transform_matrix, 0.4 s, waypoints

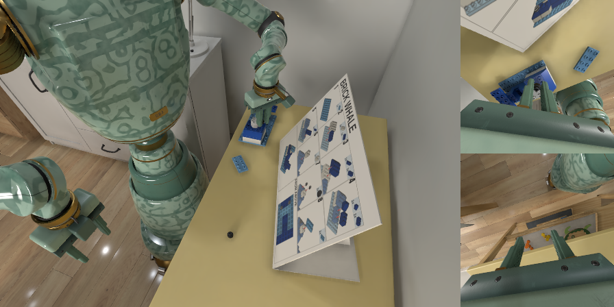R 347 -314 129, 1 -1 -100, -34 94 -1, 55. L 330 248 90, -8 3 -100, -29 -96 -1, 15. Base. Camera 741 -243 646, -52 43 -74, 70 71 -7
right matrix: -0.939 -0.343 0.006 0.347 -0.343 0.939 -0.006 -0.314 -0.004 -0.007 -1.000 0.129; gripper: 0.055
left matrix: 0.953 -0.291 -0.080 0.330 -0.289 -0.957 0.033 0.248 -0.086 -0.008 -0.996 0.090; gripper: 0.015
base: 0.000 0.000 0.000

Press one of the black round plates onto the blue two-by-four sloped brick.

right matrix: -0.939 -0.344 0.006 0.347 -0.344 0.939 -0.004 -0.314 -0.004 -0.006 -1.000 0.130
left matrix: 0.936 -0.341 -0.084 0.330 -0.339 -0.940 0.030 0.242 -0.089 0.001 -0.996 0.085; gripper: 0.000
